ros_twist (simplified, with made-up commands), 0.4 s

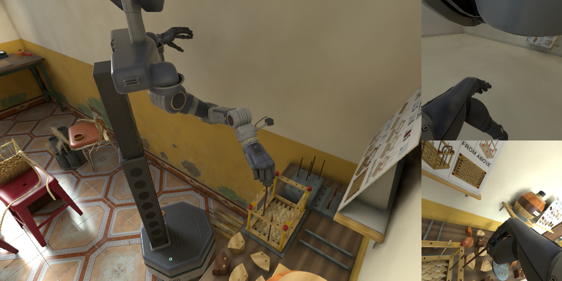R 329 -510 354, 6 -26 -96, 6 -96 27, 0, tips 16 43 122, 16 60 126, 4 50 123, -10 40 66, -21 39 59. L 280 318 601, 89 -2 -45, -35 58 -73, 96, tips 15 12 123, 21 -106 124, 4 -106 125, -13 -107 122, -28 -104 102. Base. Camera -6 -992 980, 23 76 -62, 95 -32 -5

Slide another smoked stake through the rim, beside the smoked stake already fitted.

right_twist: {linear: {x: -0.002, y: 0.007, z: -0.007}, angular: {x: 0.01, y: 0.00, z: 0.00}}
right_gripper: {position: 0.000}
right_thumb: {thumb_x: 0.000, thumb_y: 0.000, thumb_z: 0.000}
right_index: {index_x: 0.000, index_y: 0.000, index_z: 0.000}
right_middle: {middle_x: 0.000, middle_y: 0.000, middle_z: 0.000}
right_ring: {ring_x: 0.000, ring_y: 0.000, ring_z: 0.000}
right_little: {little_x: 0.000, little_y: 0.000, little_z: 0.000}
left_twist: {linear: {x: 0.000, y: 0.000, z: 0.000}, angular: {x: 0.00, y: 0.00, z: 0.00}}
left_gripper: {position: 0.096}
left_thumb: {thumb_x: 0.000, thumb_y: 0.000, thumb_z: 0.000}
left_index: {index_x: 0.000, index_y: 0.000, index_z: 0.000}
left_middle: {middle_x: 0.000, middle_y: 0.000, middle_z: 0.000}
left_ring: {ring_x: 0.000, ring_y: 0.000, ring_z: 0.000}
left_little: {little_x: 0.000, little_y: 0.000, little_z: 0.000}
cmd_vel: {linear: {x: 0.000, y: 0.000}, angular: {z: 0.000}}
